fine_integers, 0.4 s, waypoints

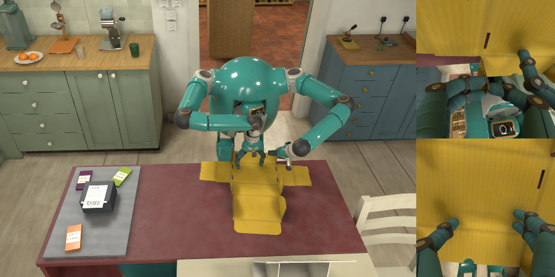R 414 -26 19, 6 -1 -100, 5 -100 1, 90, tips 0 -54 146, 12 53 147, -12 53 147. L 393 104 54, -64 -18 -75, 5 -98 19, 2, tips 0 11 130, 12 -7 131, -12 -7 131. Base. Camera 1515 -277 1113, -76 4 -64, 5 100 0
41416,-2565,1923,31293,771,917,9005,0,-5407,14562,1152,5307,14656,-1152,5309,14653,39327,10359,5431,27614,-244,-10108,168,0,1147,13037,1151,-745,13131,-1151,-716,13109,0,0,0

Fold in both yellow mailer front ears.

41349,-2766,637,31483,837,883,9359,0,-5598,14563,1151,5293,14661,-1152,5590,14775,41455,10108,5131,27615,-233,-10224,0,0,51,12271,1152,195,12564,-1151,200,12528,3,-6,-1
